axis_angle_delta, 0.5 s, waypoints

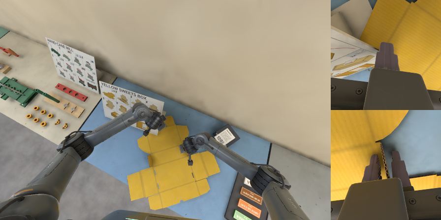R 309 -120 18, 2 0 -100, 35 -93 1, 22. L 439 55 140, 24 -11 -96, -75 -65 -11, 0. Base. Camera 216 6 943, 36 4 -93, 10 -99 0

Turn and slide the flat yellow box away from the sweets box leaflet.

right position: 0.0 0.0 0.0; rotation: 0.30 -0.80 -0.52 0.1; gripper: 0.3
left position: 0.1 0.1 0.0
base: 0.0 0.0 0.0
